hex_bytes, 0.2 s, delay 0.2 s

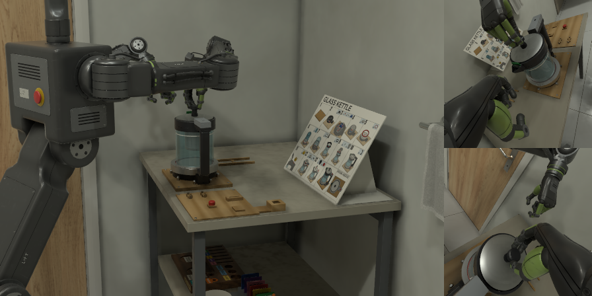R -89 376 2109, -1 100 0, -62 -1 78, 20, tips 13 30 124, 25 66 125, 7 64 125, -10 40 59, -21 39 54. L -217 402 2264, -2 100 1, -91 -2 42, 20, tips 17 -23 106, 17 -72 107, 6 -44 74, -10 -40 66, -21 -39 60. Base. Camera 623, 0 24 97, 100 0 0

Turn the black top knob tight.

8017FD8047FE804BECF168128078027FC7F17F98008008007FA80B7F3800800800800800800800800800C99800800800800800800800800800800800800800800800800800800
